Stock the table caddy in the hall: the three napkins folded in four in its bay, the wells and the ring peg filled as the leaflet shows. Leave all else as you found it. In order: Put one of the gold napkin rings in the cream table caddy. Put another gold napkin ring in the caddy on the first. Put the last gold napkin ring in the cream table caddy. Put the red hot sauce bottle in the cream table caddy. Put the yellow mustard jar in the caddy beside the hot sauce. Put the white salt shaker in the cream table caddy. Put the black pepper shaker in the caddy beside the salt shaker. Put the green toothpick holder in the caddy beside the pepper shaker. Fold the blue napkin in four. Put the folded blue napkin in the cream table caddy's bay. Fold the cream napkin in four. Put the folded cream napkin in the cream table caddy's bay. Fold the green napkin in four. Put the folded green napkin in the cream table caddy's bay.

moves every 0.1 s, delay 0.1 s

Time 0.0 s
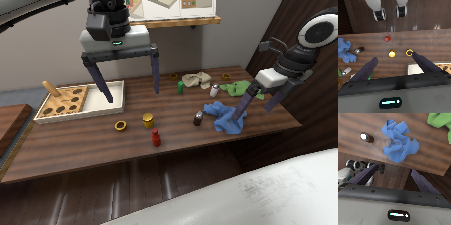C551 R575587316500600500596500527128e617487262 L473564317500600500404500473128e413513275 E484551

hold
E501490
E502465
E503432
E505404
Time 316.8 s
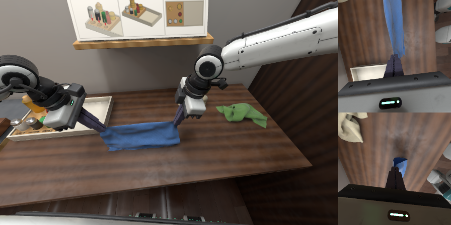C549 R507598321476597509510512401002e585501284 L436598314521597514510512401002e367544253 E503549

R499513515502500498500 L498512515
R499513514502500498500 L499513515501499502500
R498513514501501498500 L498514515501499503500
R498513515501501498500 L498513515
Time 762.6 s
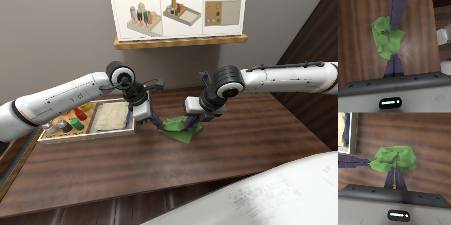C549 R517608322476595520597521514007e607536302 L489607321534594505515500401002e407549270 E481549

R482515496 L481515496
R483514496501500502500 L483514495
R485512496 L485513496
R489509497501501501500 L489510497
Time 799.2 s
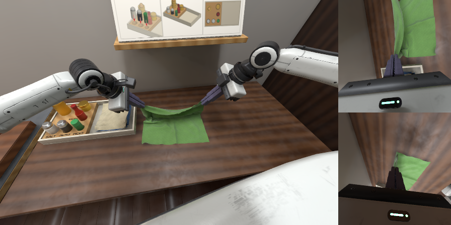C549 R539596347460589522509528404001e623535284 L470598346531584545509544411002e396548263 E481549

R499498507 L499507513506500501500
R500502501 L500508505
R501505492498501499500 L501507494498499501500
R502507485496501499500 L501505486494499500500
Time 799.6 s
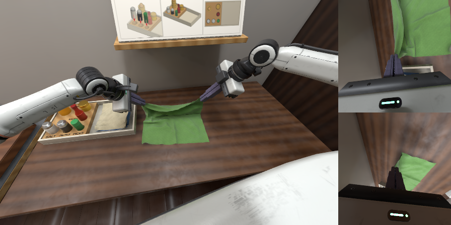C549 R538595350459588525509531406001e623535284 L470601352531580552508552415002e397550263 E481549

R503507481495500498500 L502504481492500500500
R504508479494500498500 L502503479492499500500
R503508479494500497500 L502503478491499500500
R503509479495501497500 L502504479491500501500
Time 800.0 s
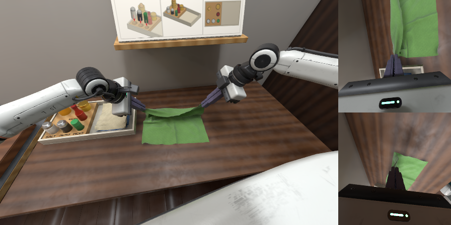C549 R539598343461590519509524403001e624536283 L470603344530585544509543410002e396550263 E481549

R503511480495501497500 L502507481491500501500
R503513482495500497500 L503509482491499501500
R503513482495500497500 L502510483491499501500
R502514483495500497500 L502510484491500501500
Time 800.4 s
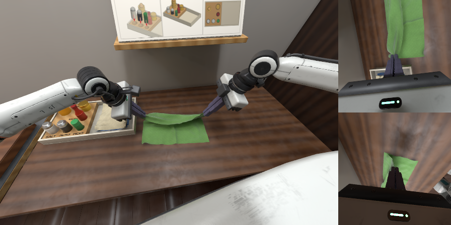C549 R540603334466593513509517402001e624536282 L471606335528590532509531405002e397549263 E481549

R502514483495500496500 L502511485491500502500
R503515483495501496500e499499503 L502511485491499502500
R503515484496501496500e499498503 L502512486491499502500
R502515485496500496500 L501513488492500502500
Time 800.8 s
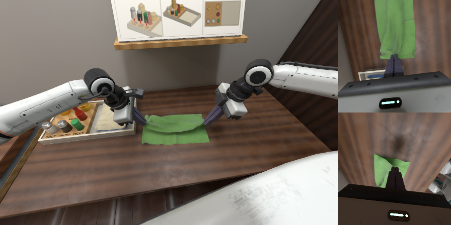C549 R541609326471596506509509401001e624536282 L472610328526595520510518402002e399550265 E481549

R502515486496500496500 L501512490493500502500
R502514487496500497500 L502510491494500502500
R501510491498500498500 L501508493495500501500
R501506494499500498500 L501506496497500501500
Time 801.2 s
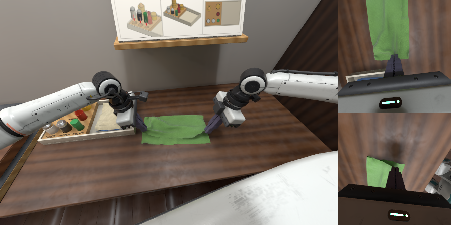C549 R542615320476597500509503400001e623537284 L473615324523597509509507401002e402551267 E481549

R501503497499500499500
hold
R500500500 L499500500
hold
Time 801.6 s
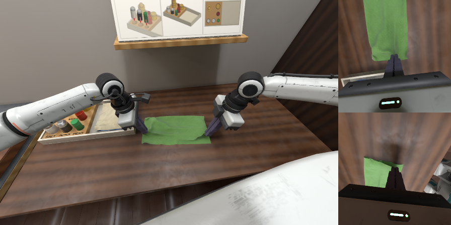C549 R543617318478597499509501400001e623537284 L473617323522597506509505401002e403551267 E481549

hold
hold
R500501499500501499500 L500502499499500500500
R500503498 L500503498499501501500
R501506496500502498500 L501506496498503502500
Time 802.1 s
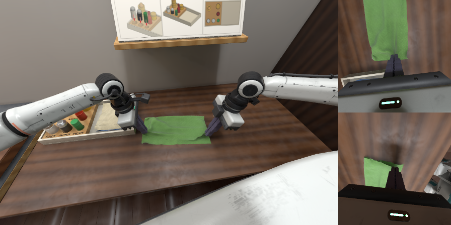C549 R543617318478598499509501400001e623537284 L473617322522597506509504401002e403551267 E481549

R502508495499502497500 L501508494497503503500
R502508495499502496500 L500509494497503504500
R501508495500502496500 L500508495498503504500
R501507496500502496500 L500506497499502503500
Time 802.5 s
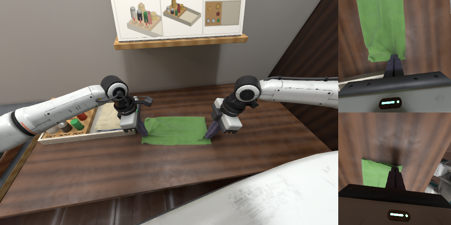C549 R543620316482598499506500400001e622538286 L473620320518598502505501400002e405552269 E481549

R501504497 L500504498500501502500
R501502499
L501501499
R500500500
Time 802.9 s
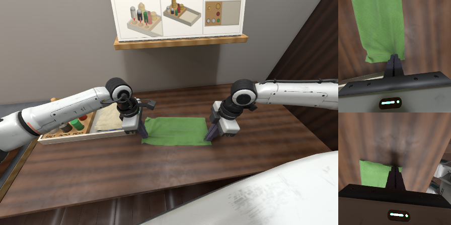C549 R544622315486599499504500400001e621539287 L473622319514599501503500400002e407552269 E481549

hold
hold
R500500499 L500502500
R500501498 L500504500
R500501497 L500505500
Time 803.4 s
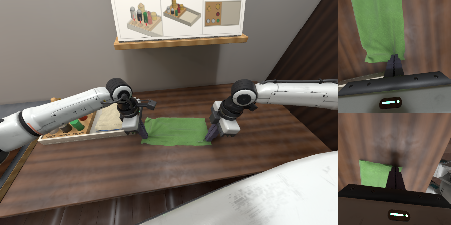C549 R544622315486599499504500400001e621539287 L473623319514599501503500400002e407552269 E481549

R500501497500500500510 L500504500500500500506
R500501498500500500505 L500504498
R500500497500500500507 L500504497499500500510
R500500496 L500504496
